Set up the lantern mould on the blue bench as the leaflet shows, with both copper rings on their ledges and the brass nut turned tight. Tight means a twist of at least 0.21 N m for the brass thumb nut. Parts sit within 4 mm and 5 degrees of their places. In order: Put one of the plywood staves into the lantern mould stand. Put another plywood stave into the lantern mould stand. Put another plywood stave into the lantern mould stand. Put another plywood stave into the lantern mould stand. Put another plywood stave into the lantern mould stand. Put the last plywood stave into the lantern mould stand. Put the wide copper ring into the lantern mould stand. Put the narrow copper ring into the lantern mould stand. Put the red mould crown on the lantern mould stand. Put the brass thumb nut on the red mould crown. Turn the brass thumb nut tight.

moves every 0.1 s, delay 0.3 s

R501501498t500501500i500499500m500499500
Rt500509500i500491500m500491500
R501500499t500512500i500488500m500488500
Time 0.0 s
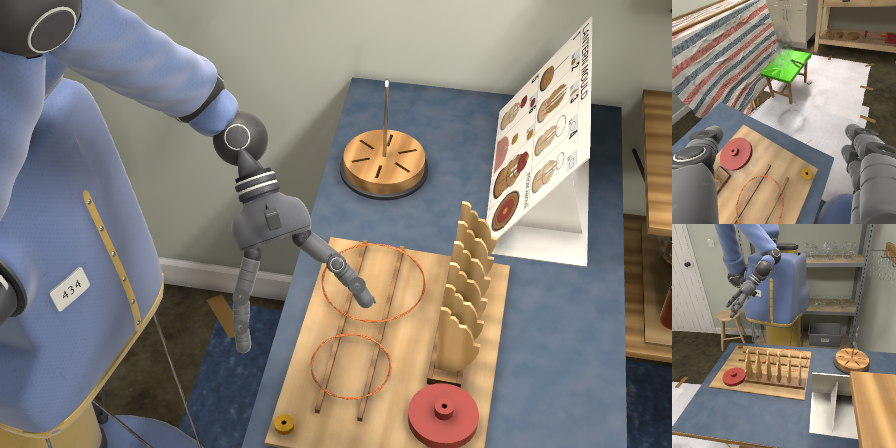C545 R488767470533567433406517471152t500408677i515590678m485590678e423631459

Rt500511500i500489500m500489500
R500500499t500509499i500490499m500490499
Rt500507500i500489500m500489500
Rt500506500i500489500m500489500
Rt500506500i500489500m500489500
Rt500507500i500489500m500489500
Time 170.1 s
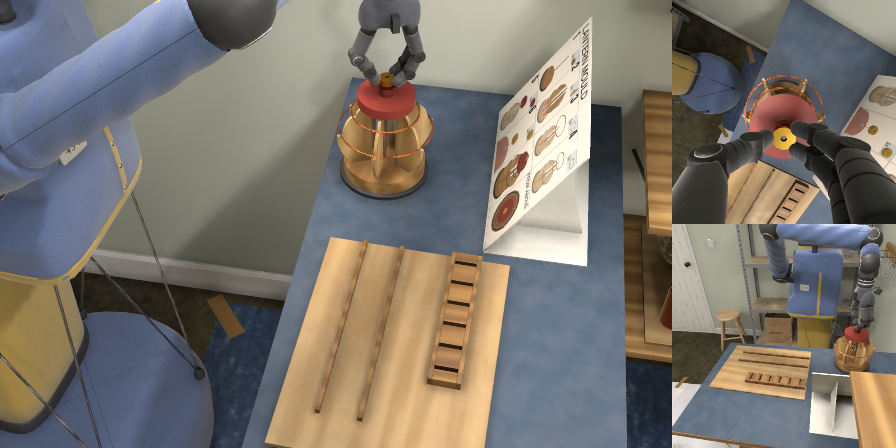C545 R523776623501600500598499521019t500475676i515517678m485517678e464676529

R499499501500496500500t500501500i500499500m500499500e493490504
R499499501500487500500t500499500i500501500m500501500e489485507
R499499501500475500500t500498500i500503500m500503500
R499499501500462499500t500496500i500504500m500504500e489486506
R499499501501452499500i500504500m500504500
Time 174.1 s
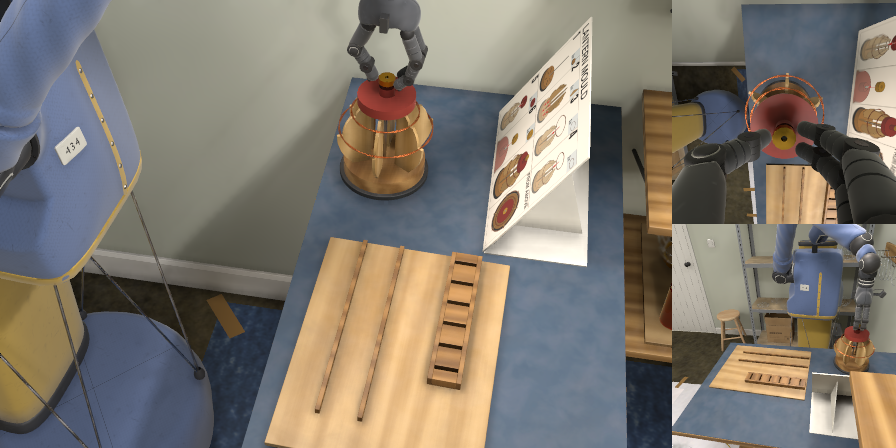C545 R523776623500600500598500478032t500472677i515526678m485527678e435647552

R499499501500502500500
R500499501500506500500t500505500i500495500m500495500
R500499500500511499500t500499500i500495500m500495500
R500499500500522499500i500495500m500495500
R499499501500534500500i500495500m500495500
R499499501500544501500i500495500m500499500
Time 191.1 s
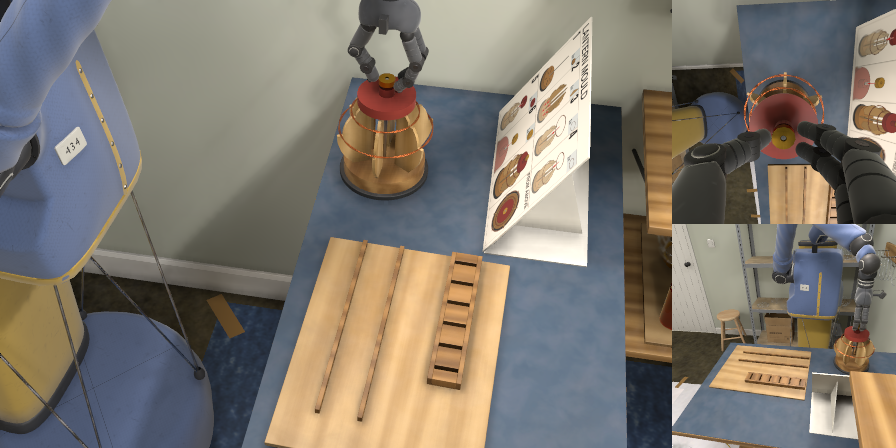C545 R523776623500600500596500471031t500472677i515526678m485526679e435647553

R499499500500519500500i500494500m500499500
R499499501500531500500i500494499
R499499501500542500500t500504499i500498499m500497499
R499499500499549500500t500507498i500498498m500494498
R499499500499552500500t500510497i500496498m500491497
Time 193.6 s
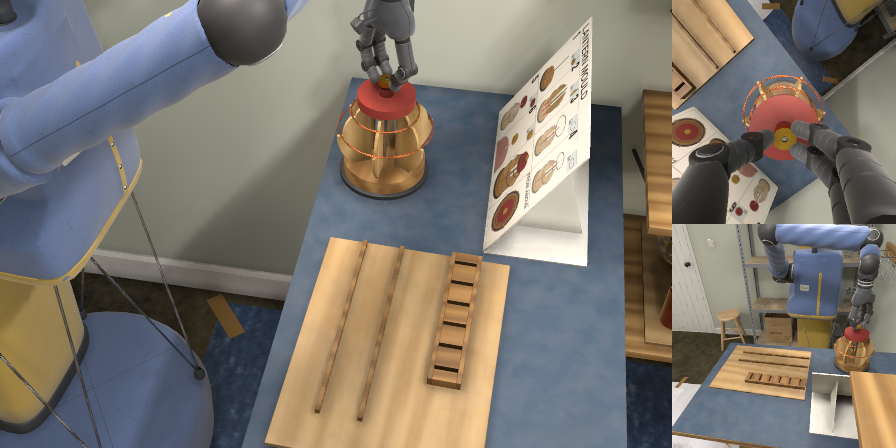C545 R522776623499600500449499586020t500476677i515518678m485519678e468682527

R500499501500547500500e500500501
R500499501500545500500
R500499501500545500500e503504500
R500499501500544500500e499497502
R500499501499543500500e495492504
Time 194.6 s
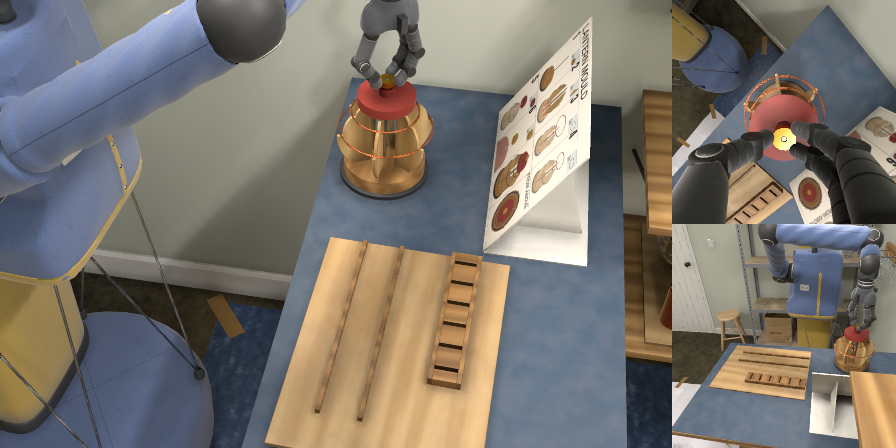C545 R522777623500600500590500544020t500476677i515518678m485518678e467679528

R499498500500500499500
hold
hold
R500499500500498500500t500505498i500497499m500496498e497496502
R500499500500496500500t500501500i500499500m500499500e493489505
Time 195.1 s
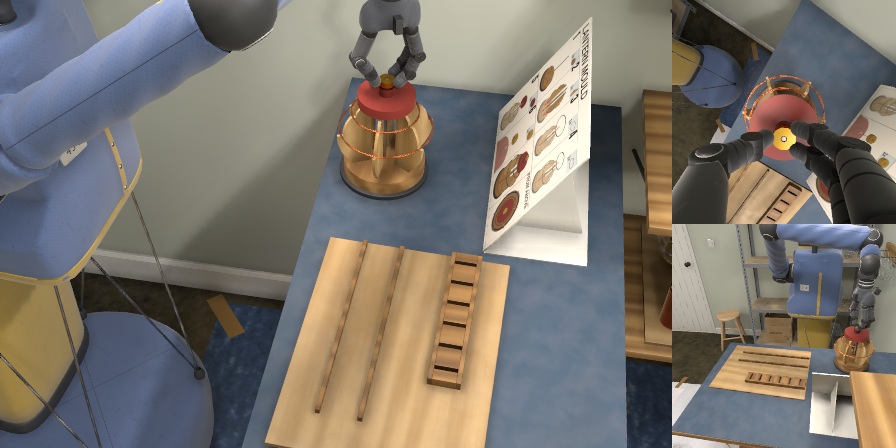C545 R522777623500600500595500530020t500476677i515518678m485518678e465676529

R499499500500486500500t500499500i500501500m500501500e489484507
R499499500500474500500t500498500i500503500m500503500
R499499501500461500500t500497500i500504500m500504500e489486507
R499499501501451500500t500495500i500507500m500508500
R499499501501450500500m500508500
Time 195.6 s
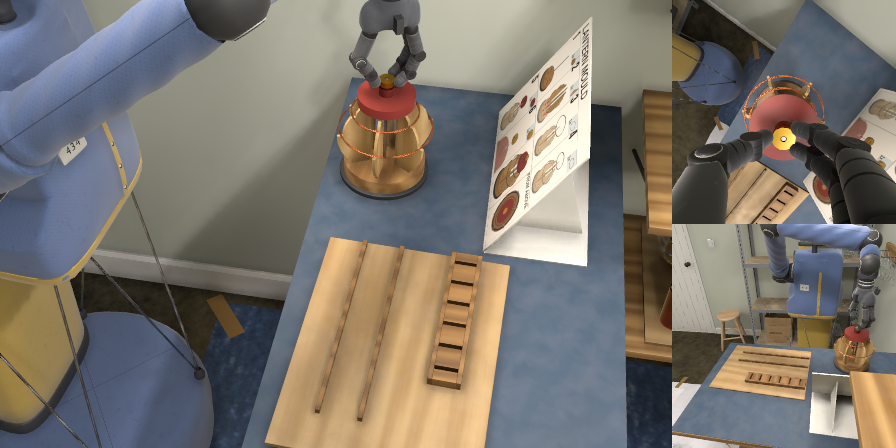C545 R523777623500600500593500537021t500474677i515518678m485518678e462672530

R499499501500454499500t500499500m500505500
R499499501500456499500t500502500
R499499501500453500500
R498498501501449500500m500499500
R498499501501446500500e484484513
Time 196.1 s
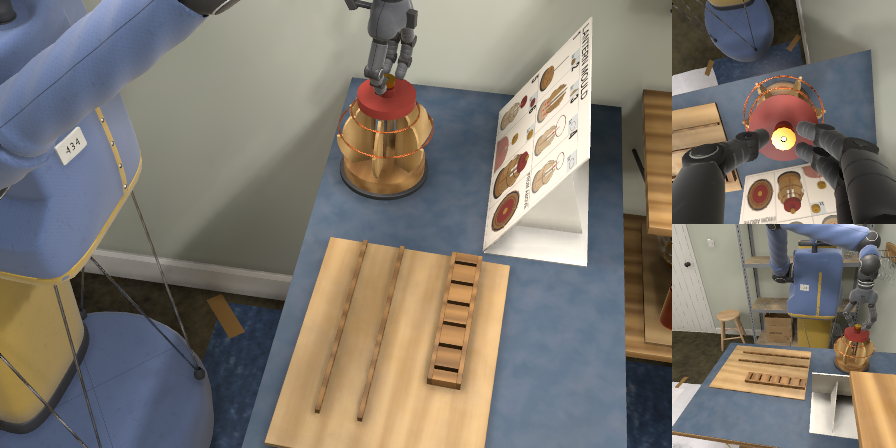C545 R523777623500600500538500592035t500469677i515526678m485527678e456665534

R499498500500444500500
R499498500500443499500
R499499501501443499500e483486516
R499499500501443500500
R499498500500442500500
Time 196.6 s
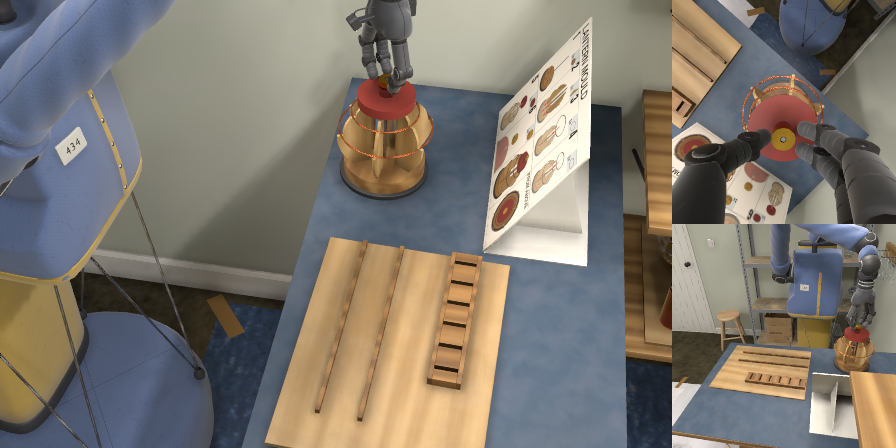C545 R522777623499600500448500586032t500472677i515527678m485527678e448656541

R499498500500446499500e483488520
R499499501501452500500
R499499501501456500500
R499499500501458500500e499500503
R499499500500458499500e502502497
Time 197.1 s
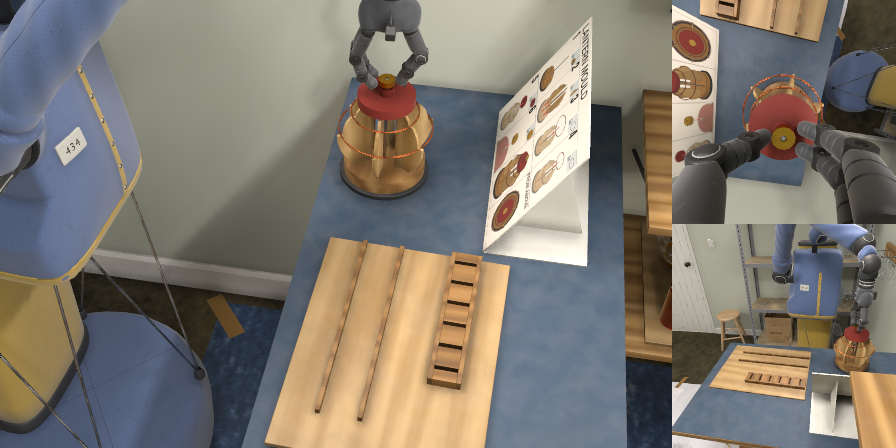C545 R522777623500600499400500500032t500472677i515527678m485526678e438649551

R500499500501458500500e503502498
R499499500500458500500e503501499
R499498500500458500500e502501500
R499499501500458500500e502502500
R499499501500458500500e502502499
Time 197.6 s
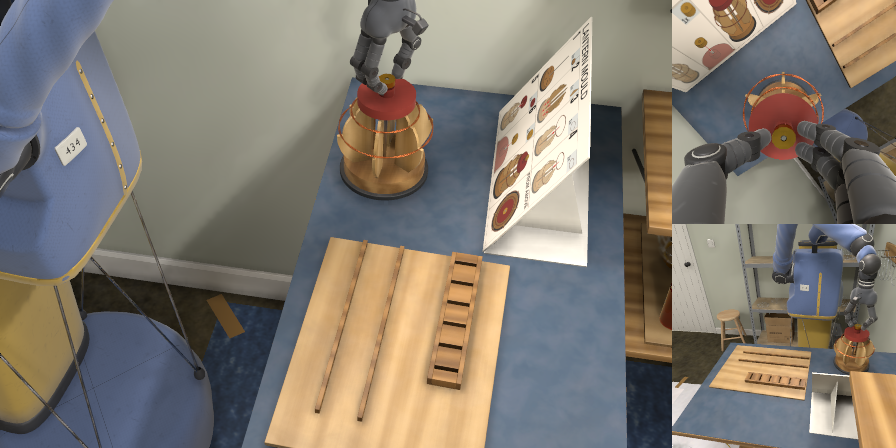C545 R522777623500600500430499429032t500472677i515527678m485526678e435647554

R499499501500458500500e501501500
R499499500500458500500e502501499
R499499500500458500500e502501499
R500499500501457500500e501501499
R500499501501457500500e502502498
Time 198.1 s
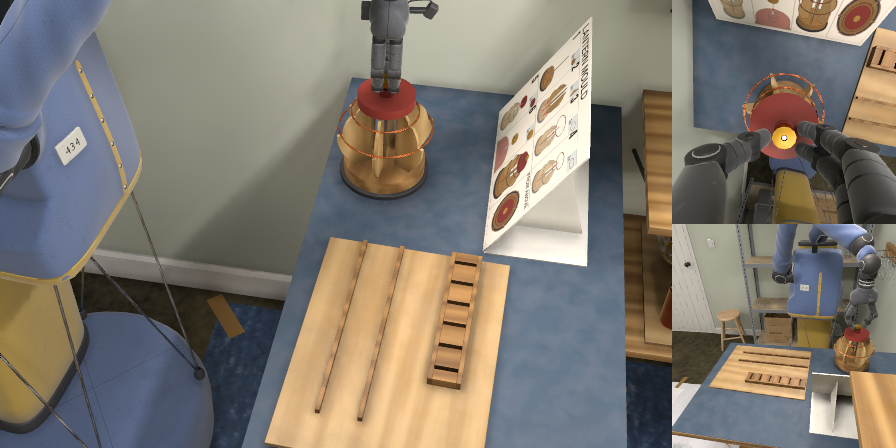C545 R522777623500600499499499400032t500472677i515527678m485526678e435647554

R499499501500457500500e502502499
R499498501500458499500e503502499
R499499501500460499500e505503496
R499499501500462500500
R499500500500474500500
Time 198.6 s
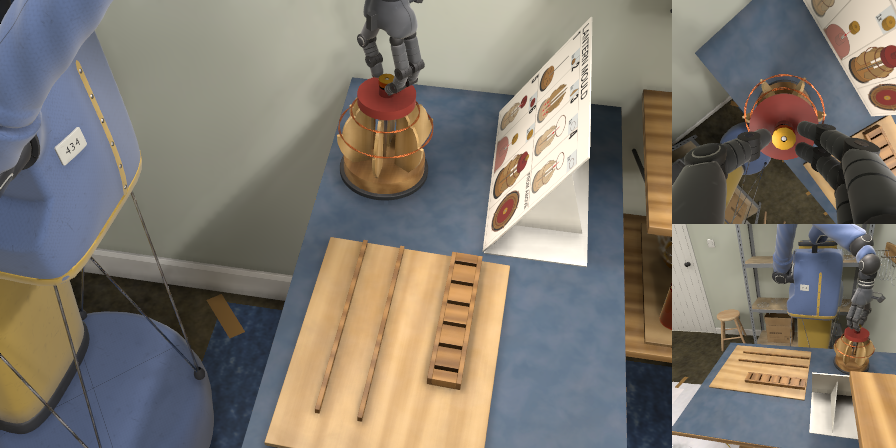C545 R523777623500600500569500428032t500472677i515527678m485526678e435647553

R499499500500489500500
hold
R499498500
hold
hold
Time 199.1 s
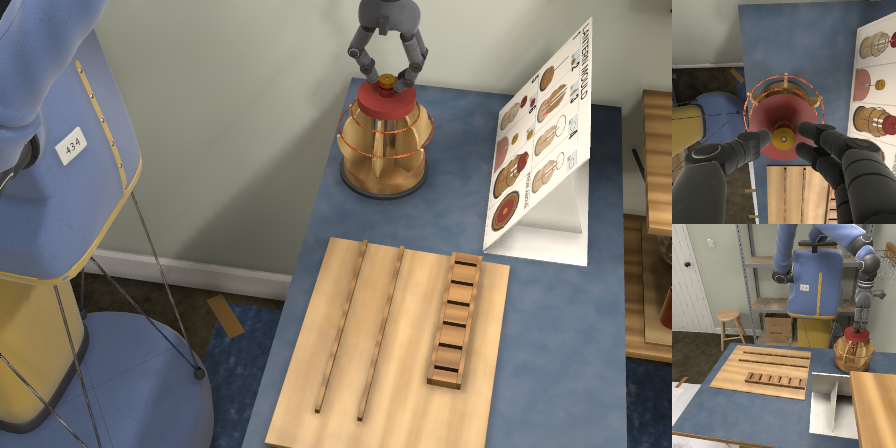C545 R523777623501600500596500473032t500472677i515527678m485526678e434646554

Rt500506500i500495500m500495500
R499499501500501500500
R499499501500502500500t500506500i500495500m500495500
R499499501500503500500t500501499i500495500m500495500
R500499500500508500500t500500499i500495500m500495500
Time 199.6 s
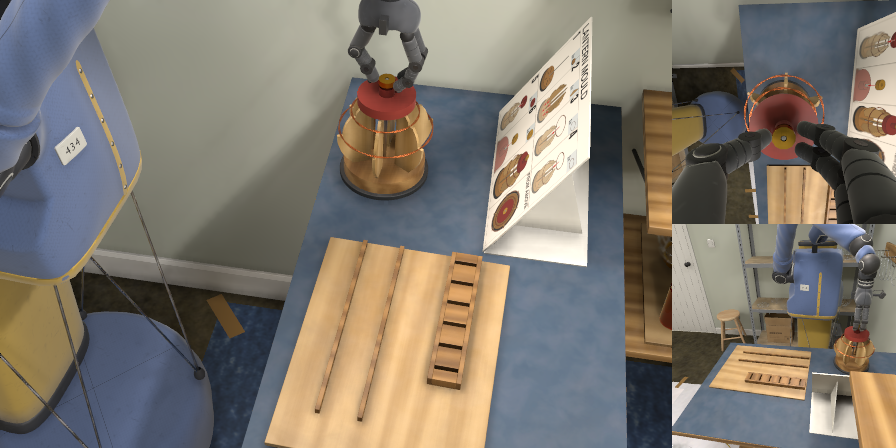C545 R523777623500600500596500473028t500474677i515525678m485525678e434646554

R500499500500520500500i500495500m500495500
R499499501500530500500t500503499i500499499m500499499
R498500501499534500500t500514495i500493497m500492497
R498499501499534500500t500524491i500486494m500485494
R499499500500534500500t500528488i500480492m500479492
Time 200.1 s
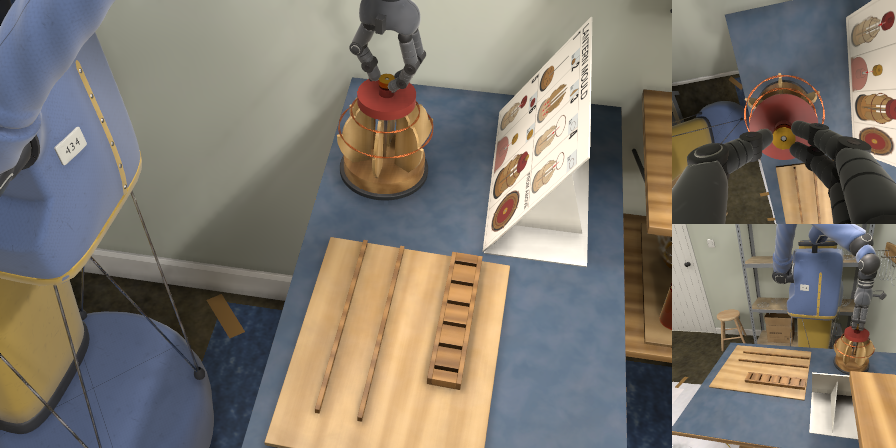C545 R523777623500600501588500453022t500474677i515518679m485519679e436647552

R499499500500534500500m500480491
R499499500500534500500m500480491
R499499500499534500500
R499499500499534500500
R499499500499535500500m500481492
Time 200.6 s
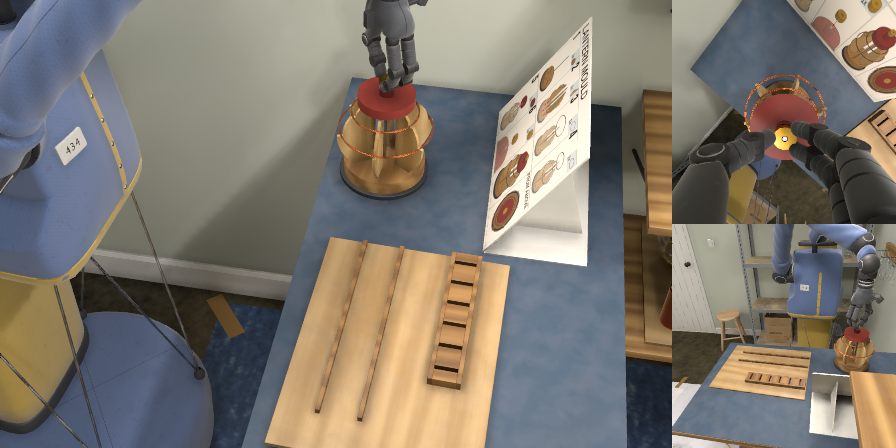C545 R522777623500600500545500410017t500478676i515518678m485518678e442651546

R499499500500534500500
R499499500500534500500
R499499500499534500500
R499499501499534500500
R499499501500534500500
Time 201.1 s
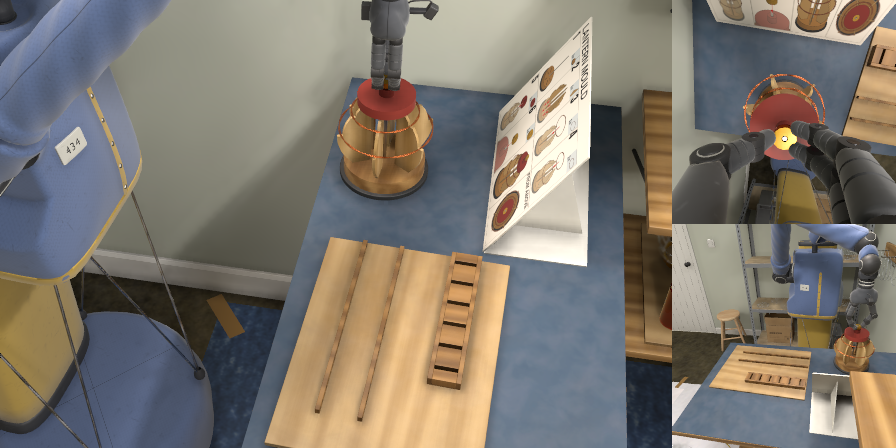C545 R523777623500600500484500401017t500477676i515517678m485517678e448657540

R499499501500534500500
R499499501500534500500
R498499501499534500500
R498499501499534500500
R498499501500534501500
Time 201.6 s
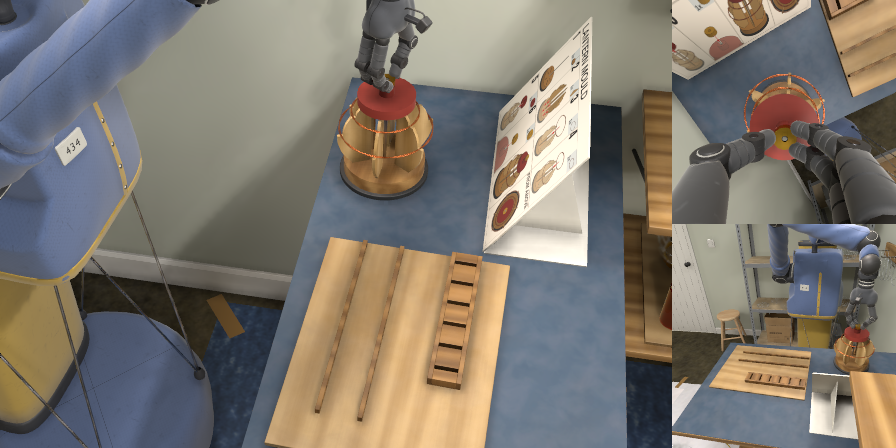C545 R523777623500600500429500430017t500478676i515518678m485517678e454663536

R499499501500533500500
R498499501500531500500
R498499501500529500500
R499499501500528500500
R499499501500527500500
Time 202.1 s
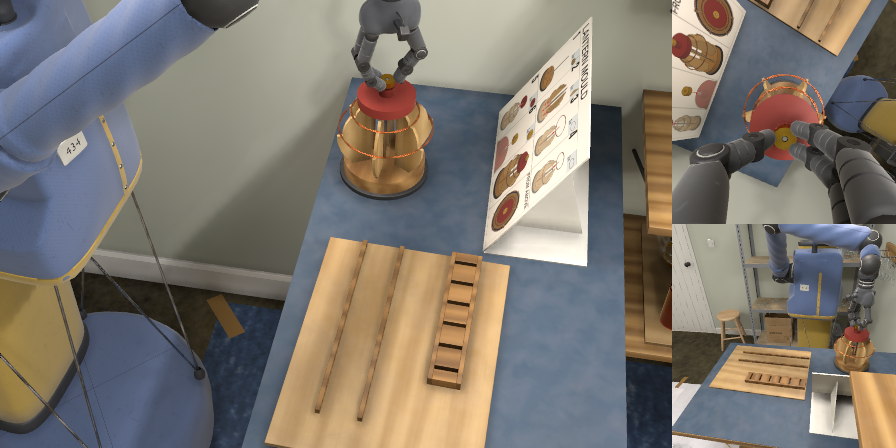C545 R523777623500600500401500484017t500478676i515518678m485517678e460669532

R499499502500527500500
R499499502500527500500
R499499501500527500500
R499499501500527500500
R499499501499527500500
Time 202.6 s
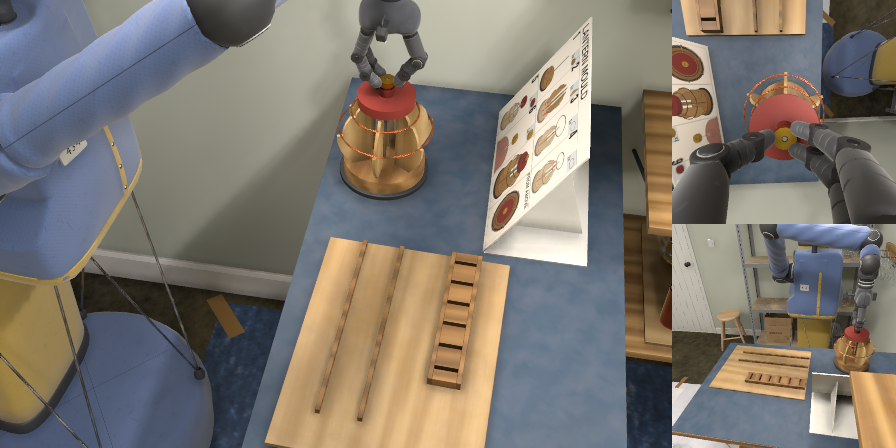C545 R523777623501600500406501534017t500478676i515518678m485517678e464675529

R499499502499527501500
R499499502500527501500
R499499501500527500500
R499499501500527500500
R499499502500528500500
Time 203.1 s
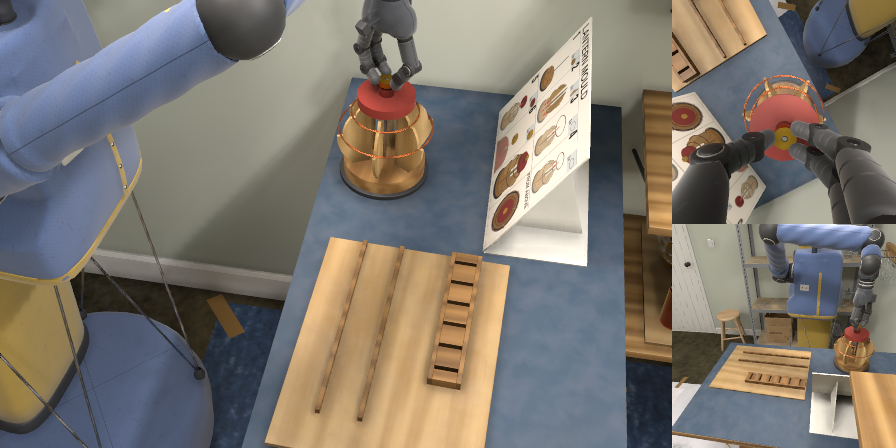C545 R523777623500600499433500575017t500478676i515518678m485517678e467680529

R500499502500528500500
R500499501500527500500
R500500501499527500500
R500499502499527500500
R500499502500527500500
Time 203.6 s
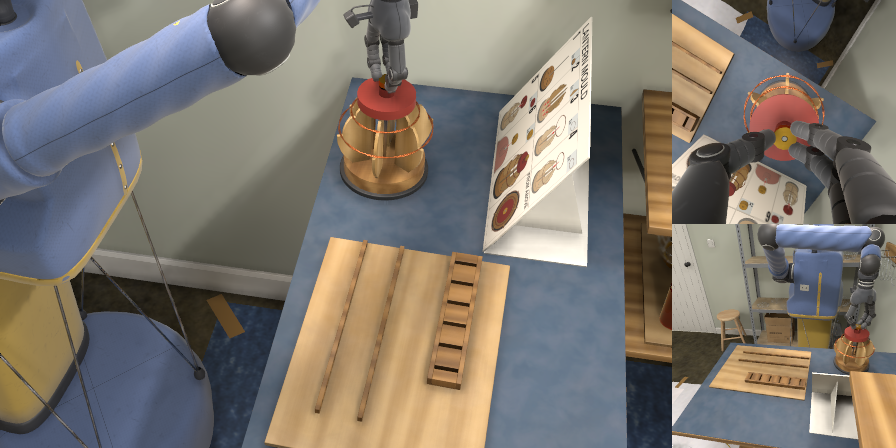C545 R523777623500600500478500597017t500478676i515518678m485517678e470685527

R499499501500527500500
R499499501500528500500
R500499502500527500500
R500499501500527500500
R499499501500527500500
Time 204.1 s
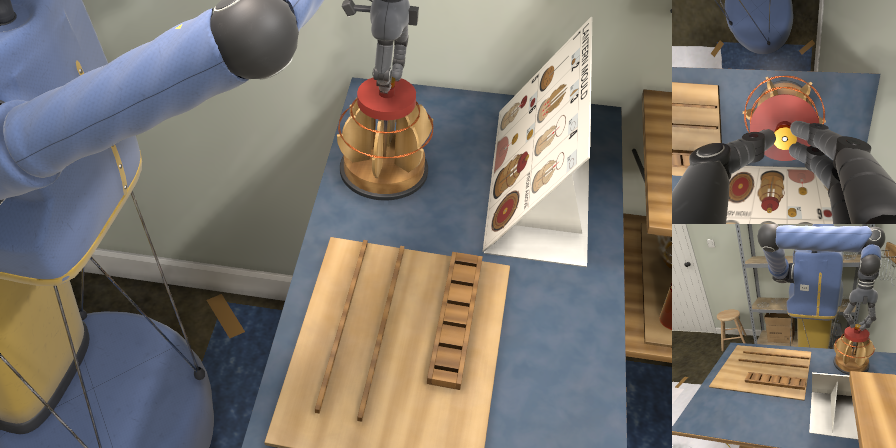C545 R522777623499600500527501596017t500478676i515518678m485518678e471686527

R499499501500528500500
R500499501500527500500
R499499501499521500500
R499499501499514500500
R499499501500500500500
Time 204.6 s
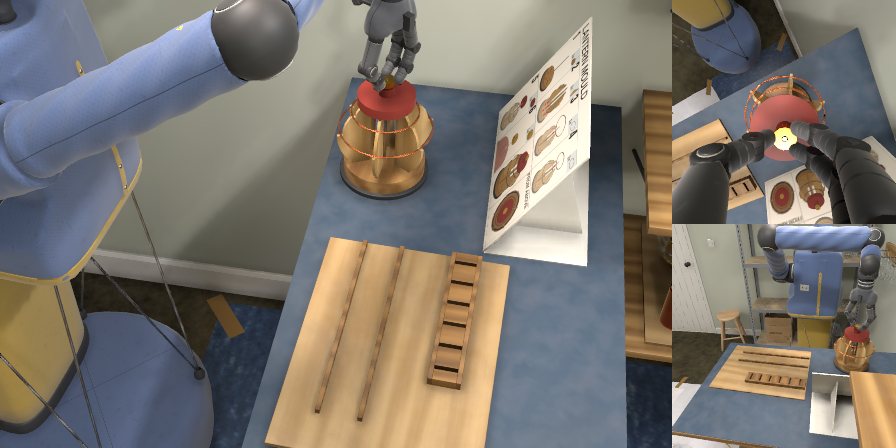C545 R522777623499600500569501572017t500478676i515518678m485518678e471687526

hold
hold
hold
hold
hold
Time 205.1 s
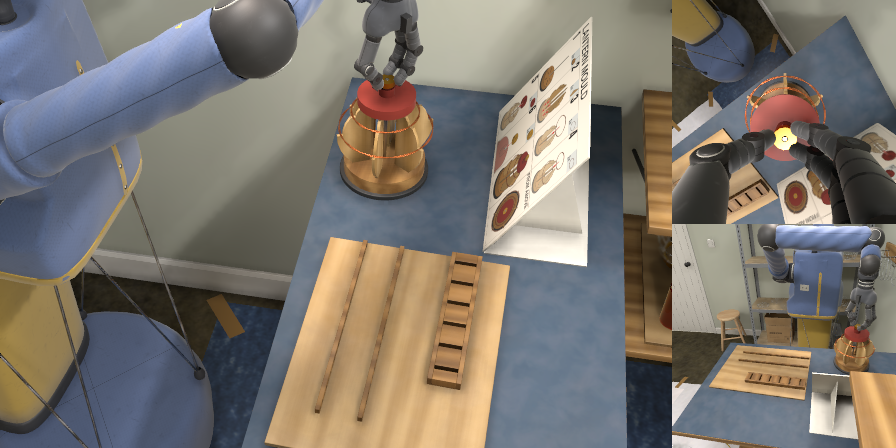C545 R522777623499600500577501564017t500478676i515518678m485518678e471686526

R499499501500506500500
R499499501500514500500
R499499501499520500500
R499499501499522500500
R499499501500517500500
R499499500500509500500
R499499500500497500500i500481492m500478491
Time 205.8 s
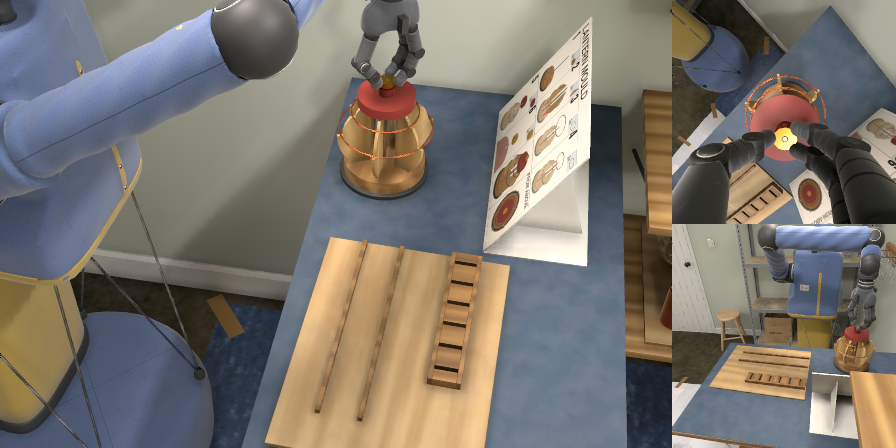C545 R522777623499600500588501548018t500478676i515517678m485518678e471686527

R499499501
hold
hold
hold
Rt500516494i500488495m500487495
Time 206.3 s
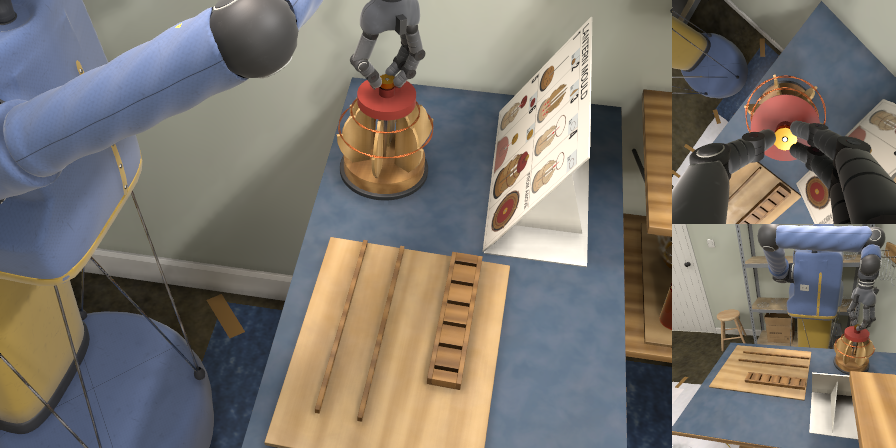C545 R522777623499600500590501543018t500478676i515517678m485518678e471686527

Rt500503499i500498499m500498499e498497502
Rt500499500i500501500m500501500
Rt500498500i500502500m500502500
Rt500497500i500503500m500503500
Rt500494500i500508500m500507500
Rt500484500i500519500m500517500
Rt500486500i500520500m500516500
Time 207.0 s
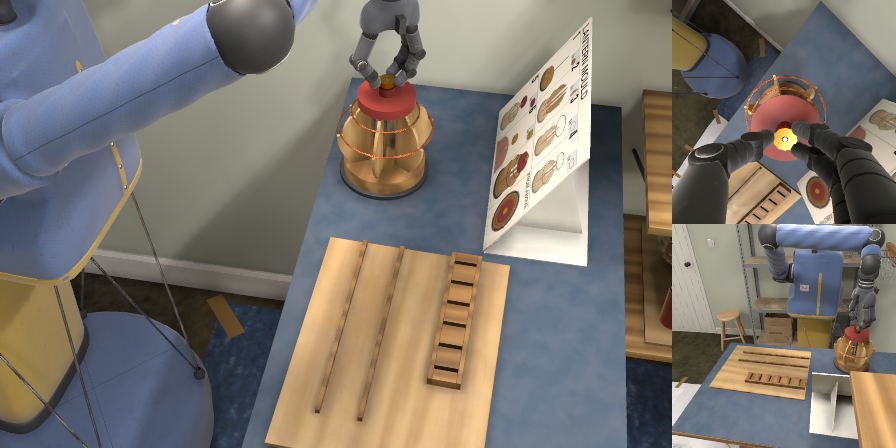C545 R522777623499600500590501543022t500476677i515519678m485521678e470685527

Rt500491500i500512500m500511500
hold
Re499497502
R499498501i500499500
R499497501e495491503
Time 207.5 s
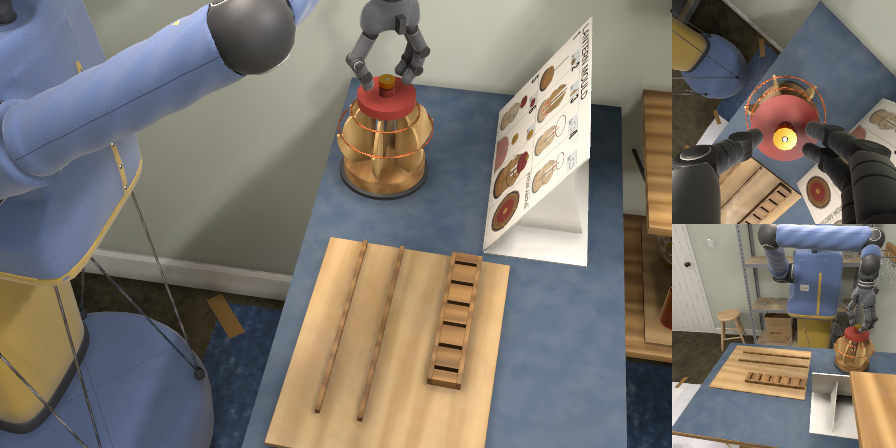C545 R522777623499600500590501543055t500460677i515539678m485537678e470685527

R499496501e493489504
R499492500e491486505
R499485501e487481507
R499478500500499498500e480472508
R496473500500496495500e474466505
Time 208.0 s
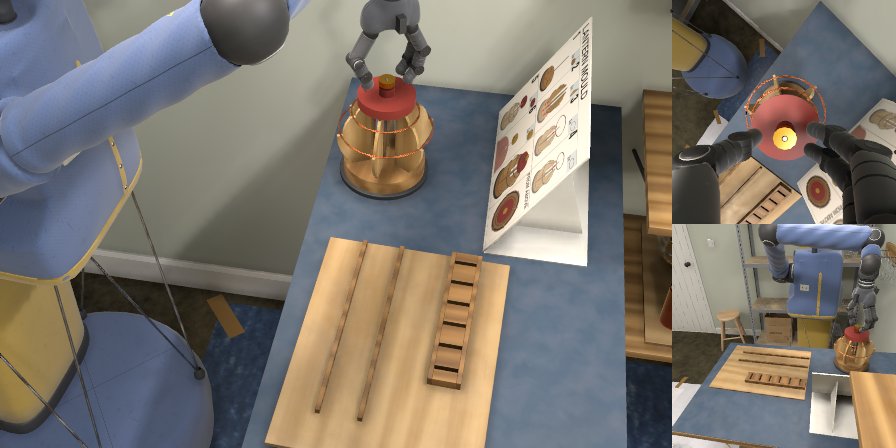C545 R522776623499600500590501543055t500460677i515538678m485538678e468681528

R493471499499492492500e469462499
R489471496500489488500e467464489
R484473493500486484500e469470474
R478474489502483481500e470477458
R474473486503481479500e474485443
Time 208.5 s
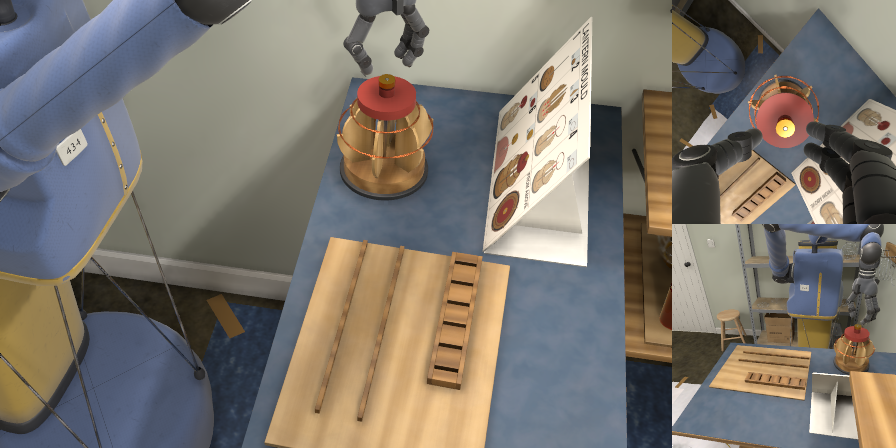C545 R521766623505600499588496548055t500460677i515538678m485538678e456665531

R469474484505479477500
R467477483506479478500
R469481485507482481500
R474485488506486486500
R482490492504491492500
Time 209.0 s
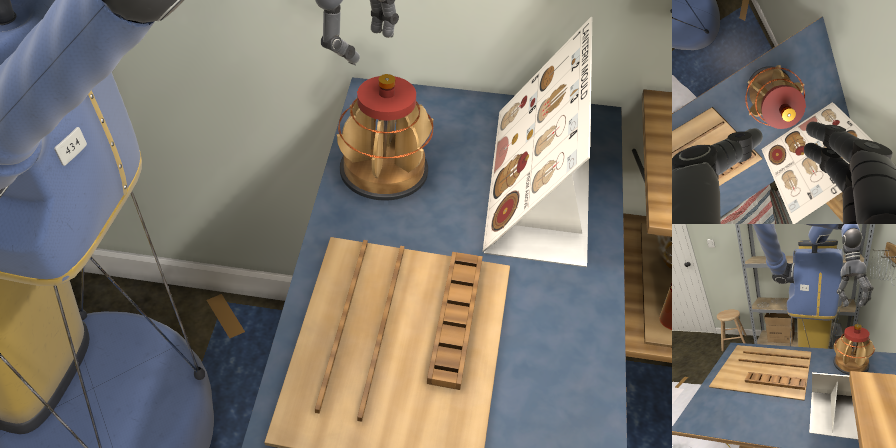C545 R511752617538592509562467571055t500460677i515538678m485538678e439653508

R490494497502495497500
R496497500501498499500
hold
hold
hold
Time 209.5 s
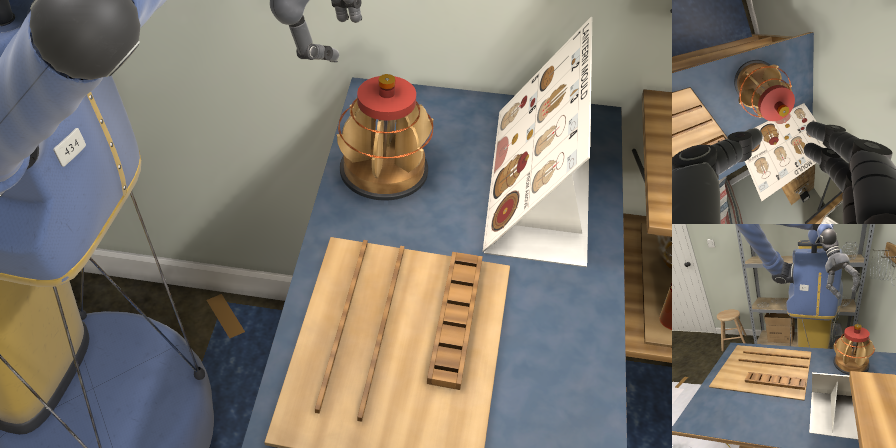C545 R500744611554580527536449578055t500460677i515538678m485538678e429654484

hold
hold
hold
hold
hold
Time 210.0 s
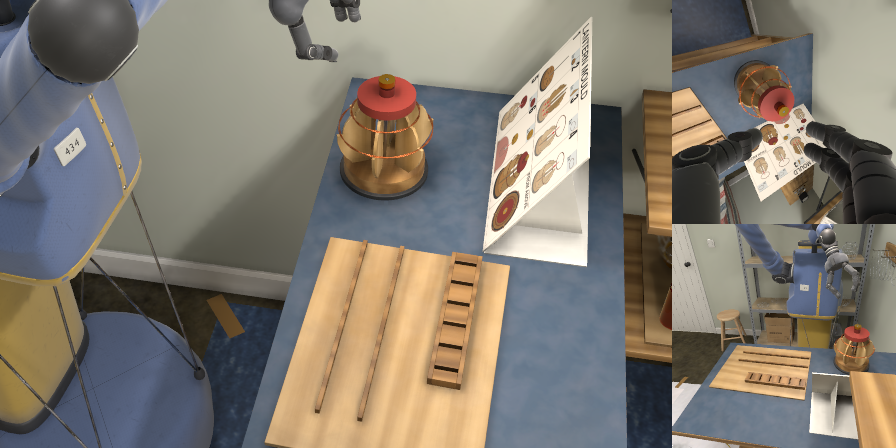C545 R499744611554579528535449578055t500460677i515538678m485538678e429654483

hold
hold
hold
hold
hold
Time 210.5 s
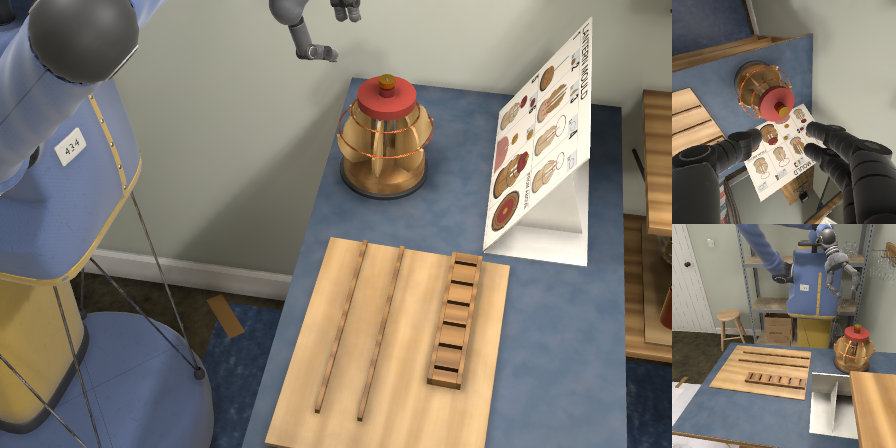C545 R499744611554580528535449578055t500460677i515538678m485538678e429654483

done
